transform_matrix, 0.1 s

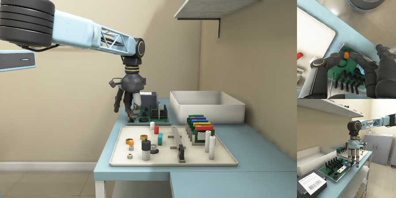R 638 156 49, -3 5 -100, -61 79 6, 10, tips 0 -18 175, 30 95 177, 0 15 178, -30 95 176. Camera 830 -856 321, -12 97 -20, 99 12 0
matrix: -0.793 -0.609 -0.030 0.638 -0.610 0.791 0.052 0.156 -0.008 0.060 -0.998 0.049; gripper: 0.010; thumb: 0.000 -0.018 0.175; index: 0.030 0.095 0.177; middle: 0.000 0.015 0.178; ring: -0.030 0.095 0.176

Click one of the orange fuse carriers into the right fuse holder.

matrix: -0.789 -0.614 -0.031 0.638 -0.614 0.787 0.051 0.156 -0.007 0.059 -0.998 0.048; gripper: 0.012; thumb: 0.000 -0.020 0.174; middle: 0.000 0.016 0.177
